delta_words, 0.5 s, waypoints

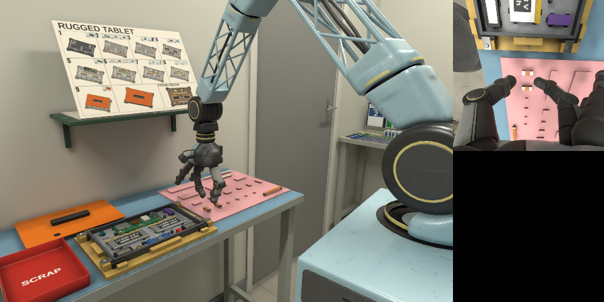R -66 390 941, 0 100 0, -66 -1 75, 35, tips 0 -37 176, 30 125 157, 0 21 178, -30 124 158. Base. Camera 461, 0 25 97, 100 0 0

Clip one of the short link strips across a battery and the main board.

R right 0 tipaway 0 close 26t500515499i500499501m500491498r500500500 B500500500
